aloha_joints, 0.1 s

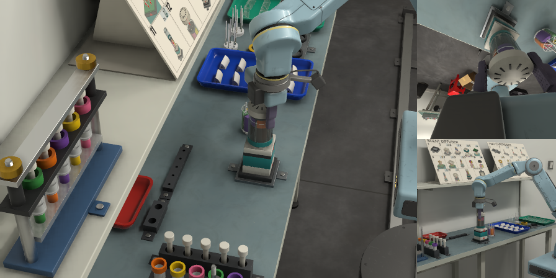R joints -21 27 25 91 -33 76 -11, 466 318 163, 0 1 -100, 60 -80 -1, 63. Torso joints 399. Camera 310 1399 1001, 19 -75 -63, -97 -25 0
[-0.362, 0.467, 0.433, 1.585, -0.580, 1.334, -0.184, 0.87, 0.399]

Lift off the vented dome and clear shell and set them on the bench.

[-0.421, 0.488, 0.348, 1.522, -0.559, 1.364, 0.245, 0.87, 0.400]
